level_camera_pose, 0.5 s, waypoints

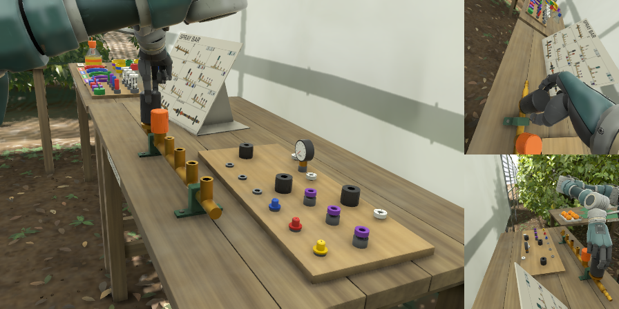R -200 223 1029, 0 100 0, -8 0 100, 60, tips 15 9 124, 23 84 125, 6 84 126, -10 40 66, -22 39 59. Base. Camera 369, 1 34 94, 100 -4 0
R450556507500600500492500600060t500500500i500500500m500500500r500500500l500500500 B500500500

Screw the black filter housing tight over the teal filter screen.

R450556507500600500492500600052t500505500i500495500m500495500
